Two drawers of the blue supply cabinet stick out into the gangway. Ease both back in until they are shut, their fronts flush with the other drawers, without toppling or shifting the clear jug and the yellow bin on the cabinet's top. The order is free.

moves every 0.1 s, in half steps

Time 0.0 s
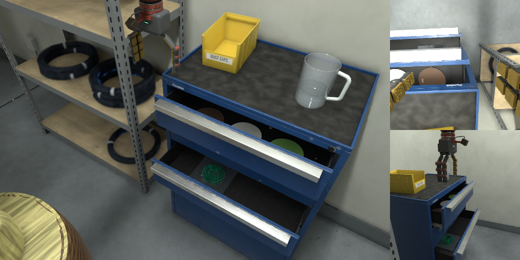C544 R473629454499600499417500555132e430513369

R501496496500500500460
R500502488502500500460
R500508471506502497460
R507524452511504494500
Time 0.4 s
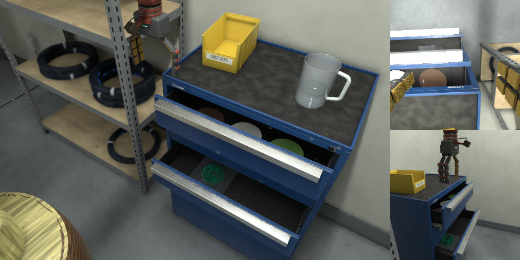C544 R473631451501600501417500556131e430512367

R520538437517506491500
R534554426522508488460
R547562426526510485460
R551568427527510482460
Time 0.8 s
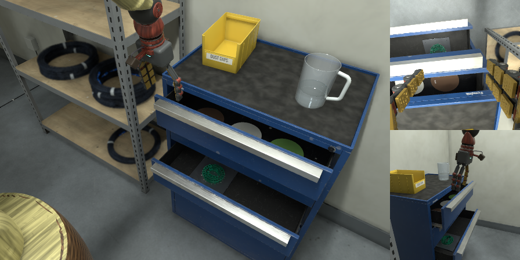C544 R480642436510598516421498561101e429508357

R552568431529510480460
R552566435530512478460
R553564439530512476460
R556564440528512474460
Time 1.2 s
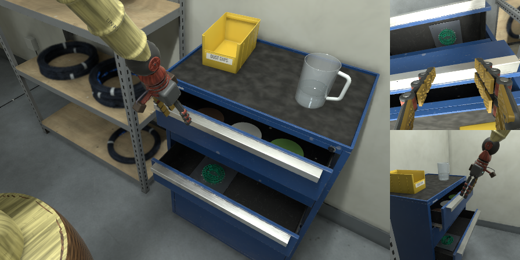C544 R491657424527590534426497567064e432509351

R558564442527510472460e542538506
R562566441527508472460e560550515
R567570438527504472460
R568570444525496473460
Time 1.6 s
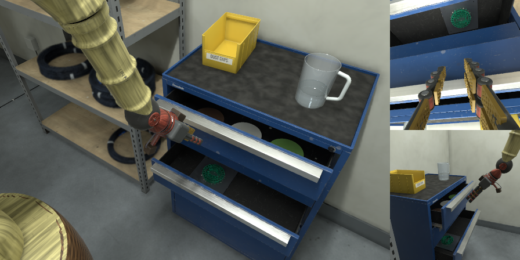C544 R501669414542578547428497570033e442519352

R570568450523486473467
R573568457522480477500
R577570467520478480500
R575560489515482485500
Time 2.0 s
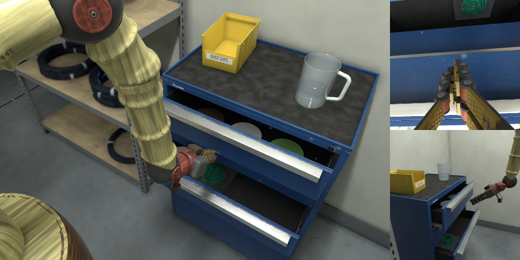C544 R516683406547562563420499560000e463538349

R571542521509488492500
R557518542503492495500
R537504544
R524498538
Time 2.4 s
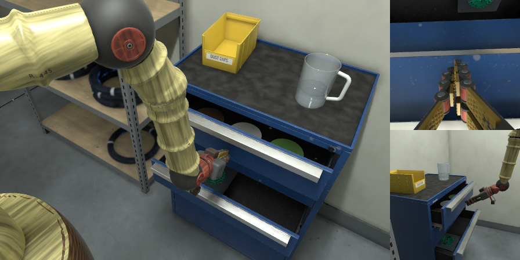C544 R528690411545558569416500555000e472548350

R521494537
R524496538
R532496549
R535496554
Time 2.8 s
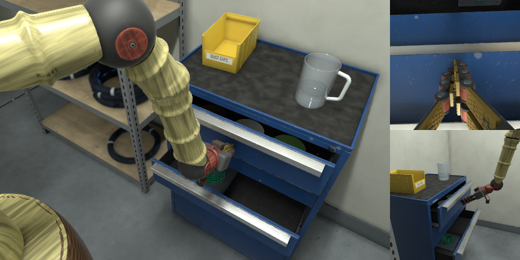C544 R534690420545558568416500555000e473550354

R532494551
R524494538
R516494528
R510494518
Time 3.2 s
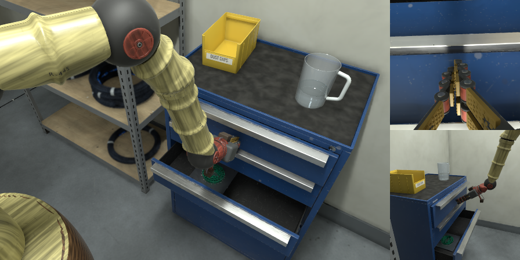C544 R539690428545558568416500555000e474552358

R509494517502500500500
R509494517
R509494517
R504498511
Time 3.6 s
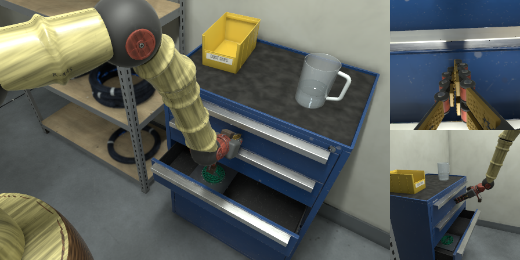C544 R541689431545558568416500555000e474553359

hold
hold
R492500491
R480504473
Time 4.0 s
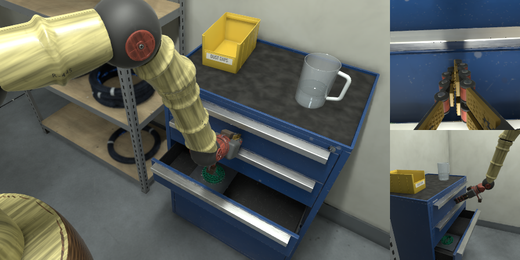C544 R540690430545557569416500555000e474554359

R463516446
R451528428
R445546419
R447562419
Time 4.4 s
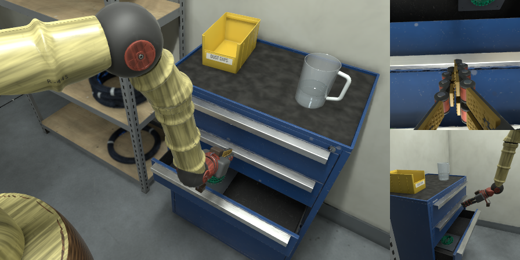C544 R531697416545557569416500555000e475555354

R450574424
R454580430
R457584435
R455588437
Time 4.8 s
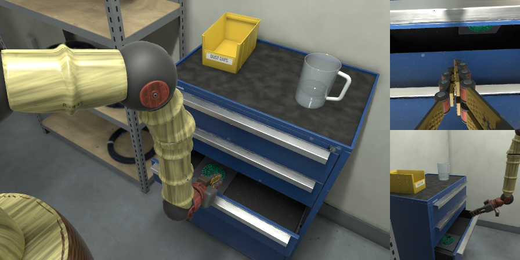C544 R523712403545557569416500555000e480568350

R460590441
R463594446
R468598451
R471602457
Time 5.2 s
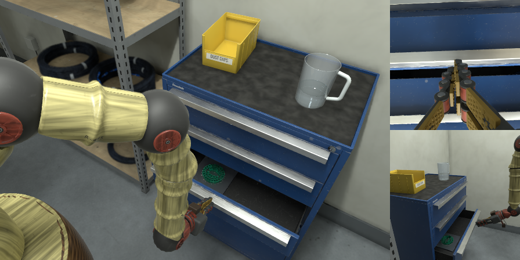C544 R515734391545557569416500555000e485587345

R475606464
R481608475
R498604498
R515592524
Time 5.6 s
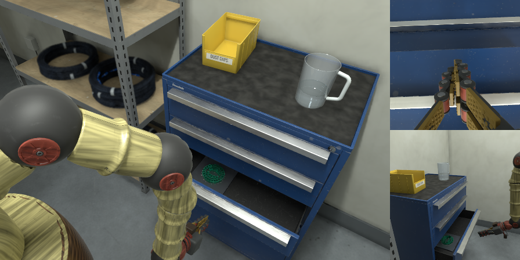C544 R513756389545557569416499554000e487610342

R530560549
R539526564
R538502560
R527496546
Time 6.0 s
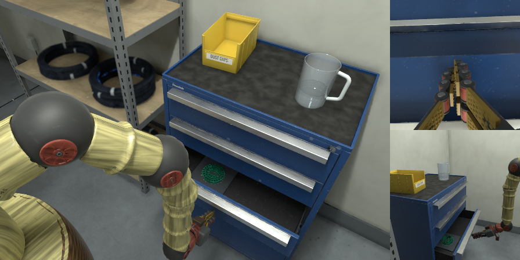C544 R520763400545557569416500555000e485619349

R521494537
R523494536
R532494549
R538494560
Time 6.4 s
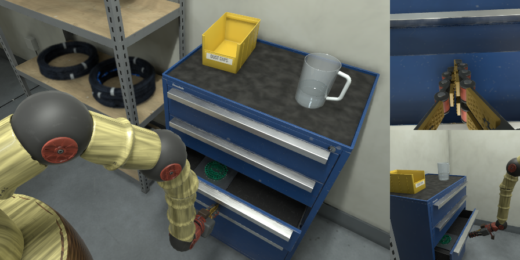C544 R525763407545558568416500555000e484619353

R539494562
R538492560
R536492558
R535492556
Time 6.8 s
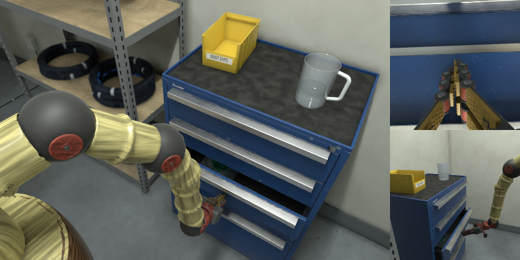C544 R532763418545558568416500555000e483620359

R533492553
R530492547
R523492536
R518492527
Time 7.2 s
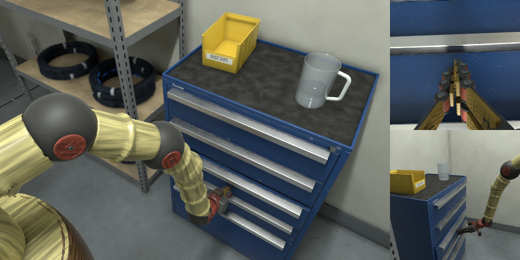C544 R539763428545558568416500555000e482622363

R512494520
R507498515
R507496513
R507496513
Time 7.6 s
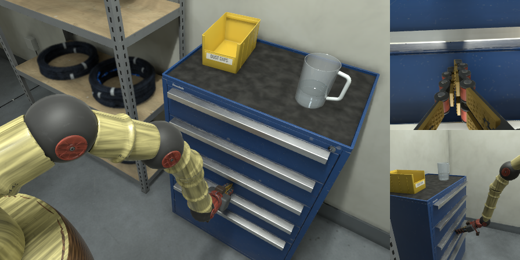C544 R541763430545558568416500555000e482623364

hold
hold
R500494498500500498540
R489494484500500498540
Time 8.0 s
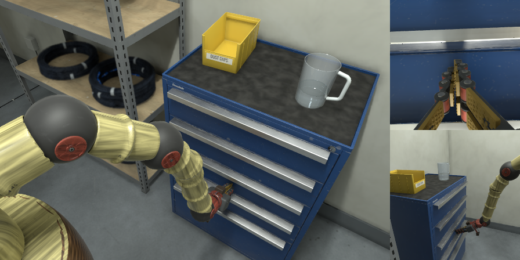C544 R541763430545557568416500555000e482623364

R474492460500500500540
R460490441500500500540
R459484435500500500540
R457482437500500500540
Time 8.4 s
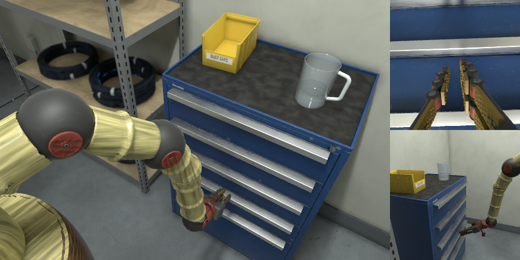C544 R533761419545558568417500555022e483619361

R459480437500500500540
R457476439500500500540
R459470439500500500540
R460466443502500500540
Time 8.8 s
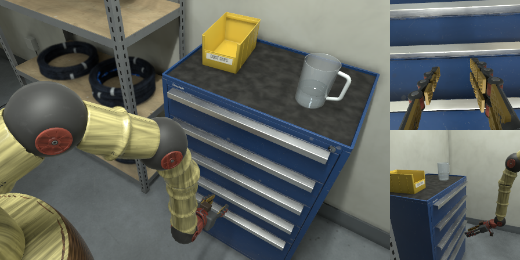C544 R525756407545558568417500555058e484612355

R463462444502500500540
R466460450500500500540
R474464460500500500540
R480472471500500500540
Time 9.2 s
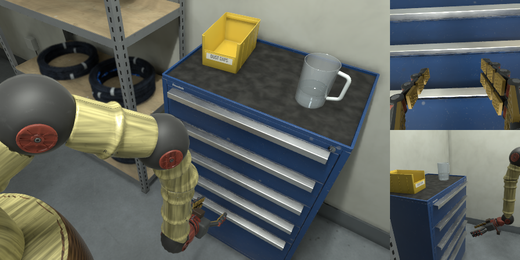C544 R519749398545558568417500555093e485605349

R489484486500500500540
R495492495500500498534
hold
hold
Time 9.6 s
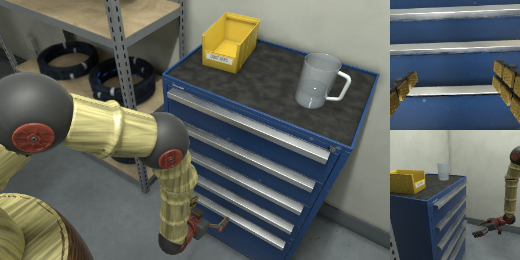C544 R518748397545558568417500555128e485603349

hold
hold
R498494498
R498492498
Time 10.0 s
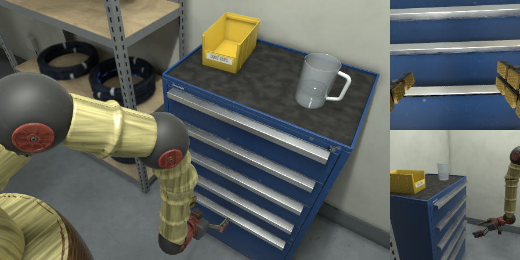C544 R518748397545557568417500555132e485603348

hold
hold
hold
hold
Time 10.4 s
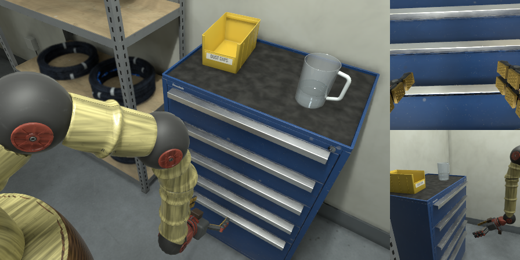C544 R518747397545558568417500555132e485603348

hold
hold
hold
hold
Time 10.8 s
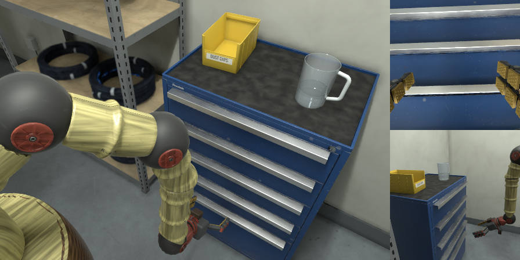C544 R518747397545557568417500555132e485603348

done
